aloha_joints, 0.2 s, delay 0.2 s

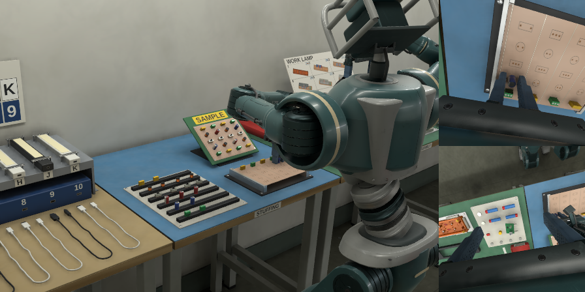R joints 124 76 -88 120 -64 115 -130, 311 -332 309, 0 0 -100, 0 100 0, 110. L joints 86 -13 -103 59 -87 78 -107, 453 -134 35, 0 1 -100, -1 100 1, 21. Torso joints 358. Base. Camera -688 1099 732, 71 -60 -37, -64 -77 3
[1.509, -0.234, -1.800, 1.032, -1.513, 1.362, -1.869, 0.20, 2.170, 1.334, -1.541, 2.100, -1.108, 2.012, -2.267, 1.00, 0.358, 0.000, 0.000, 0.000]

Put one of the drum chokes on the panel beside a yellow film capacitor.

[1.556, -0.178, -1.772, 1.097, -1.493, 1.392, -1.865, 0.19, 2.170, 1.333, -1.541, 2.100, -1.108, 2.012, -2.266, 1.00, 0.358, 0.000, 0.000, 0.000]
